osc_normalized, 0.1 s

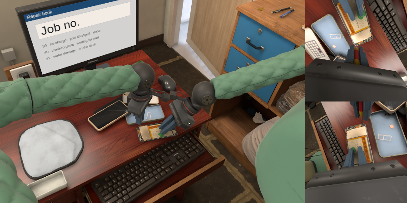R 607 -194 21, 19 65 -74, 96 -29 0, 13. L 665 -125 60, 1 1 -100, -58 81 0, 13. Base. Camera 95 211 824, 58 -40 -71, -53 -85 4

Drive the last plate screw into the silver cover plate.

[0.000, 0.000, 0.000, 0.000, 0.000, 0.000, 0.76, 0.000, -0.003, -0.005, -0.001, 0.004, 0.010, 1.00, 0.000, 0.000, 0.000]
